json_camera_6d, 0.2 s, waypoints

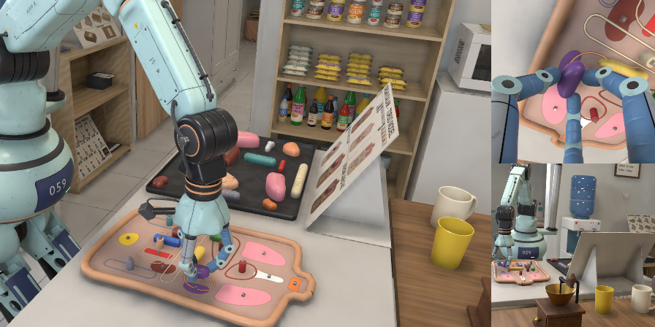R -83 181 823, -9 89 44, 35 -38 85, 26, tips 0 -24 147, 17 10 145, -18 11 146. Base. Camera 582, 8 -90 -43
{"arm": {"position": [-0.083, 0.181, 0.823], "rotation": [-0.932, -0.229, 0.280, 0.351, -0.383, 0.854], "gripper": 0.026, "thumb": [0.000, -0.024, 0.147], "index": [0.017, 0.010, 0.145], "middle": [-0.018, 0.011, 0.146]}, "base": [0.000, 0.000, 0.000]}

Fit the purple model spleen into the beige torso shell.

{"arm": {"position": [-0.084, 0.185, 0.825], "rotation": [-0.929, -0.232, 0.288, 0.359, -0.379, 0.853], "gripper": 0.011, "thumb": [0.000, -0.017, 0.144], "index": [0.018, 0.008, 0.145], "middle": [-0.018, 0.006, 0.145]}, "base": [0.000, 0.000, 0.000]}
